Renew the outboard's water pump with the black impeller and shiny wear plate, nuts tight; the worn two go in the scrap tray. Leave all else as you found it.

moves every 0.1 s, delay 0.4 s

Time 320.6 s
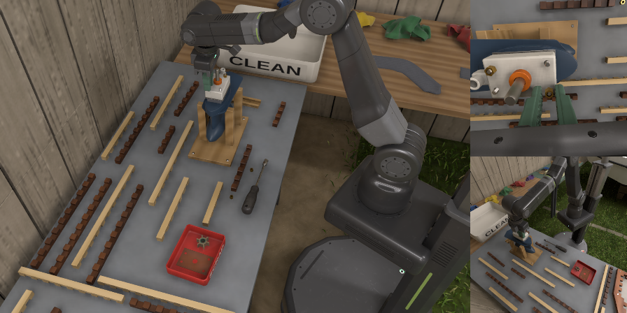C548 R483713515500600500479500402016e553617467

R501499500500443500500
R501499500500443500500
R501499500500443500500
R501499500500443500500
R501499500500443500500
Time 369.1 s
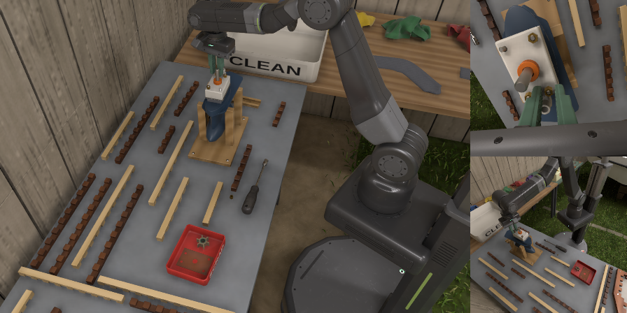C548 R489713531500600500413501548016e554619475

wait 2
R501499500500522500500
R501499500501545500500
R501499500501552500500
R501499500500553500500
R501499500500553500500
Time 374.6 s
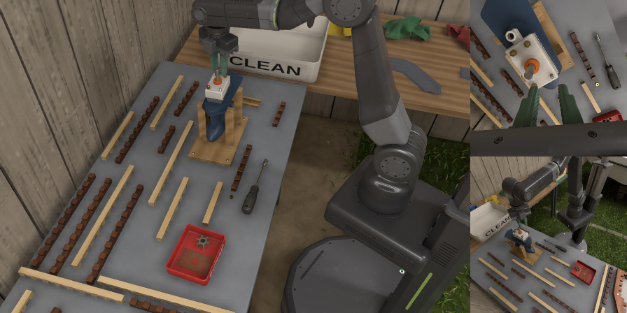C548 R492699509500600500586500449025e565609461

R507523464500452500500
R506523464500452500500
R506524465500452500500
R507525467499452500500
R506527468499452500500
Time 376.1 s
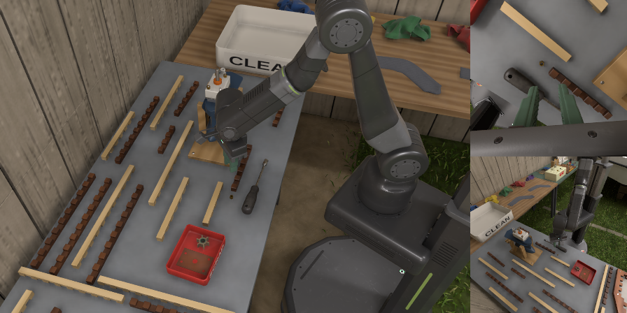C548 R501747459500600500438500578025e553614442

R501523499499484501500
R501521500500495501500
R501516501
R501510501
R501504500
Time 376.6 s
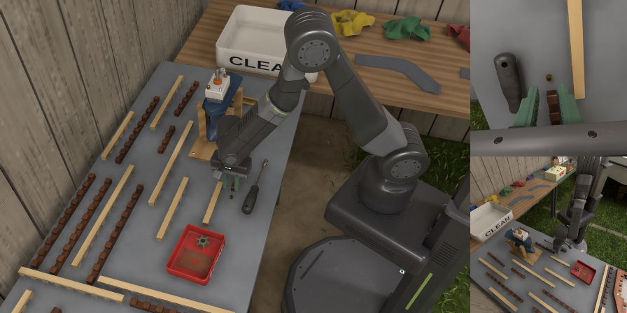C548 R501763456501600500404501528025e542622441

hold
hold
hold
hold
hold
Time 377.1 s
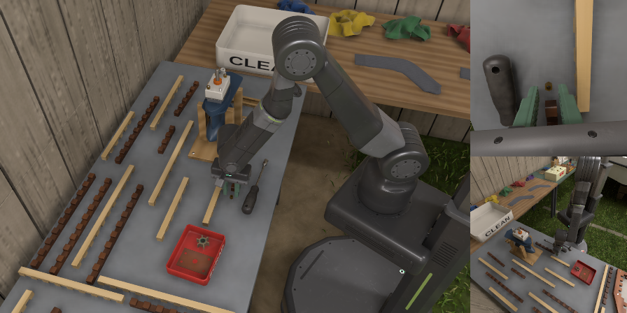C548 R501770456500600500404500527025e536627441

R501499501
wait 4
R501501501
R501505501
R501508500
R501508500
R501507500
R501505500
R501502500
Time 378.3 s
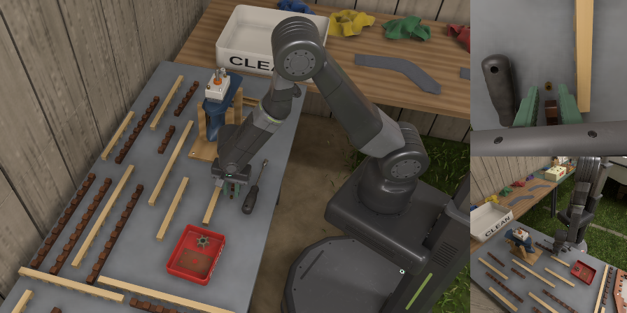C548 R501771456500600500404500527025e535628441

hold
R501500500500500500475
hold
hold
hold
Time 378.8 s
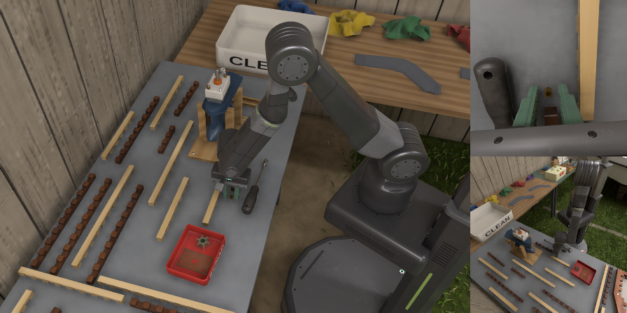C548 R501775456500600500404500527025e533630441

hold
hold
hold
hold
R502498501
R501496501
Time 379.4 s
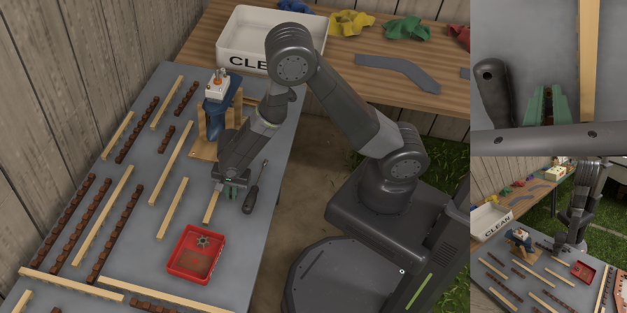C548 R501775456500600500404500527009e533630441

R501495500
R501493500
R501490500
R501486500500499500500
R501478500500496500500
R501469501500492500500
R501456503500487500500
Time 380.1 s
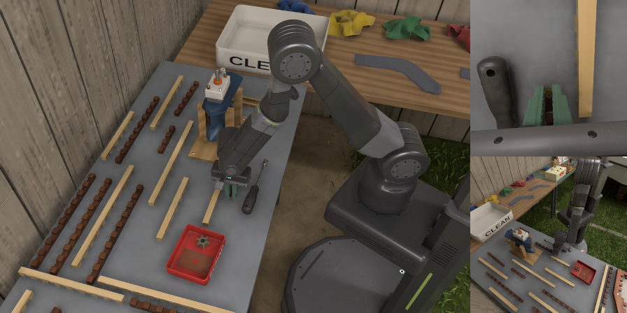C548 R501772456500600500404500527009e534629441

R500445506500483500500
R499441513500480500500
R498442522500480500500
R496446532500480500500
R495451540500480500500
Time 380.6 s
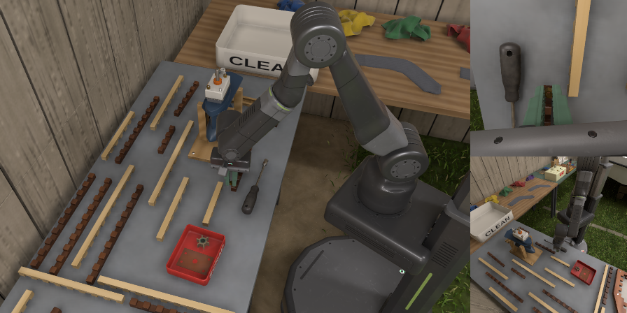C548 R501755457500600500401500511009e545619441

R495455544500480500500
R494457547500480500500
R494460549500480500500
R493462550501480500500
R493464550501481500500
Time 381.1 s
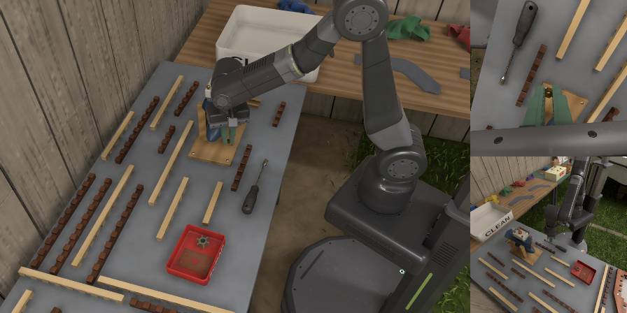C548 R498722476500600500405499469009e567607449

R494467547500482500500
R496476538500484500500
R497488528501487500500
R498502517501488500500
R500514509500490500500
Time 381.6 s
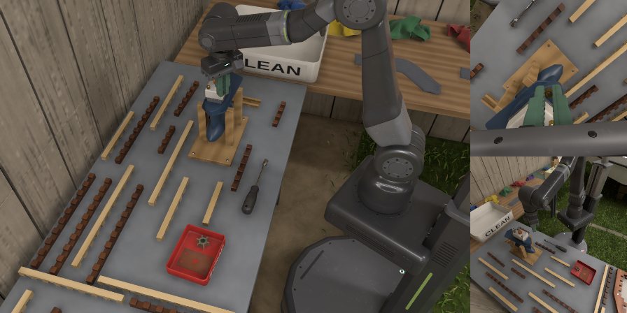C548 R494703501500600500421500439009e568607456

R500519503500494500500
R501518500
R501513499
R501508499
hold
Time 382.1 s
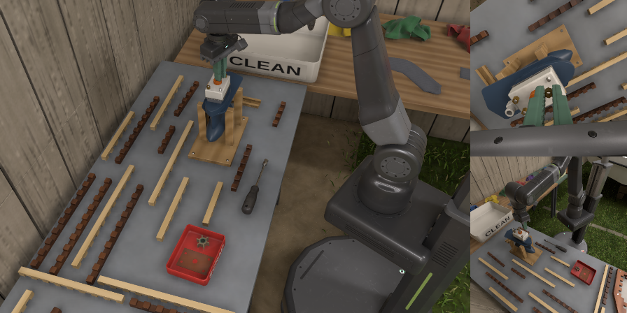C548 R493704512500600500437500422009e563611463

hold
R501499500
hold
R501501500
R501505499
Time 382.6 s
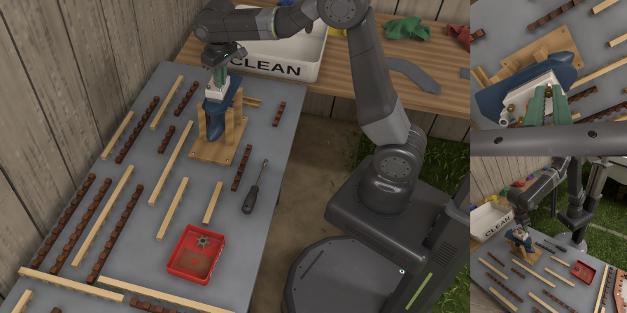C548 R492708512500600500437500422009e562611464

R502509499
R501508500
R501506500
hold
hold
R501501500500508500500
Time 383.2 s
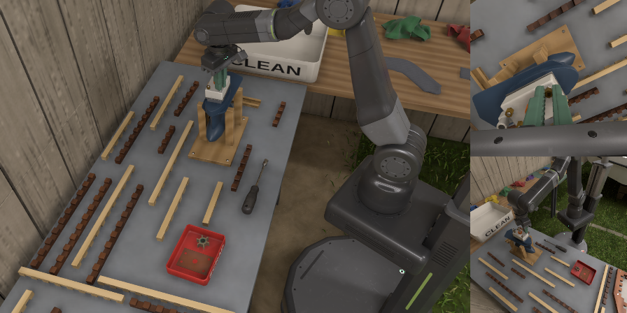C548 R493711512500600500437500422009e561612464

R501500501500519500500
R501500501500535500500
R501501501501550500500
R501500501501556500500
R501500501500558500500
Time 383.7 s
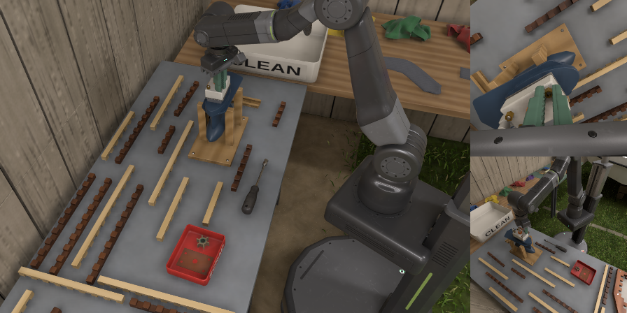C548 R492712512500600500427500431009e560612464

R501500501500558500500
R501500501501558500500
R501500501500558500500
R501501501500558500500
R501501501500557500500
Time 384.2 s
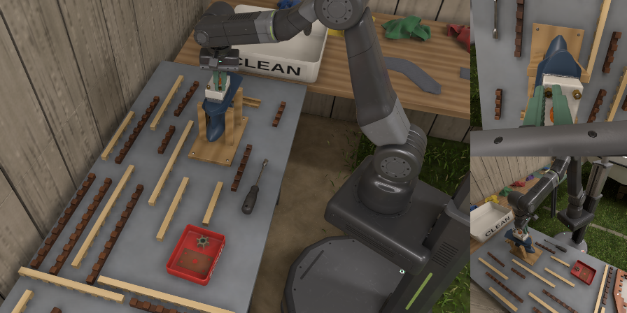C548 R492712512500600500404500527009e560612464

R501501501500557500500
R501500501500558499500
R501500500500558499500
R501500500500558500500
R501500500500558500500
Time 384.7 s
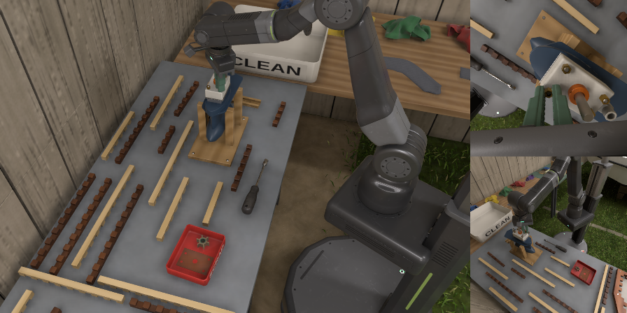C548 R492712512500600500480500598009e560612464

R501500500500557500500
R501501500501557500500
R501500500500557500500
R501500500500557500500
R501500500500557500500
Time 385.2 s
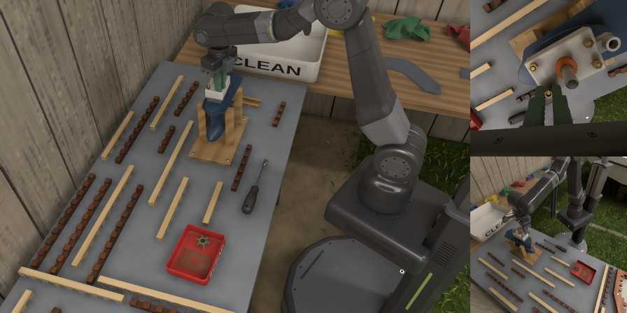C548 R492712512500600500578500562009e560612465

R501500500500557500500
R501500500500557500500
R501500500500557500500
R501501500501557500500
R501501500501557500500
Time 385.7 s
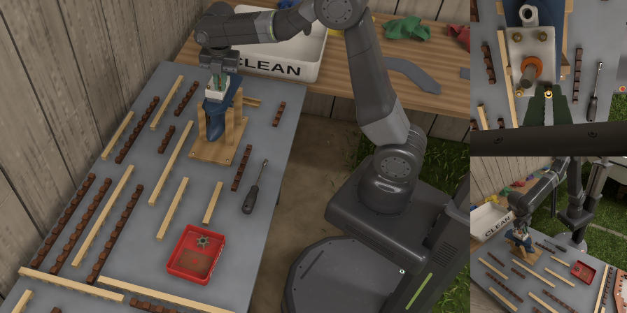C548 R492712512500600500591500459009e560612465

R501500500500557500500
R501500500500553500510
R501500500500533500507
hold
R501500500500502500500
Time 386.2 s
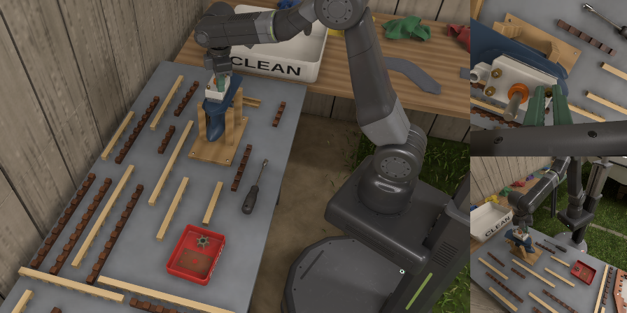C548 R493712512500600500516500401009e560612464

hold
R501499500
R501499500501495500500
R501499500500475500500
R501499499500455500500
